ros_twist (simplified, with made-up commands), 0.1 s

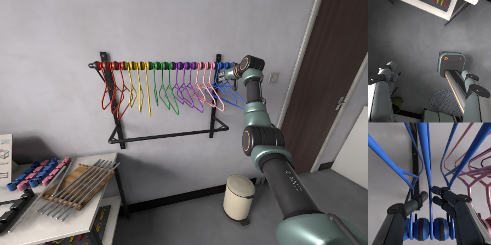R 720 -646 571, 91 -29 -29, 30 95 -2, 6, tips 0 -11 146, 12 11 146, -12 13 147. L 349 399 353, 0 0 -100, 0 -100 0, 126, tips 0 75 145, 12 -74 147, -12 -74 147. Base. Head -30 23. Camera 133 -47 642, 80 -46 -39, -50 -87 0

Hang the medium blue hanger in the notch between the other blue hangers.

right_twist: {linear: {x: 0.000, y: 0.000, z: 0.000}, angular: {x: 0.00, y: 0.00, z: 0.00}}
right_gripper: {position: 0.015}
right_thumb: {thumb_x: 0.000, thumb_y: -0.015, thumb_z: 0.000}
right_index: {index_x: 0.000, index_y: 0.000, index_z: 0.000}
right_middle: {middle_x: 0.000, middle_y: 0.000, middle_z: 0.000}
left_twist: {linear: {x: 0.000, y: 0.000, z: 0.000}, angular: {x: 0.00, y: 0.00, z: 0.00}}
left_gripper: {position: 0.126}
left_thumb: {thumb_x: 0.000, thumb_y: 0.000, thumb_z: 0.000}
left_index: {index_x: 0.000, index_y: 0.000, index_z: 0.000}
left_middle: {middle_x: 0.000, middle_y: 0.000, middle_z: 0.000}
cmd_vel: {linear: {x: 0.000, y: 0.000}, angular: {z: 0.00}}
head: {pan: 0.00, tilt: 0.00}
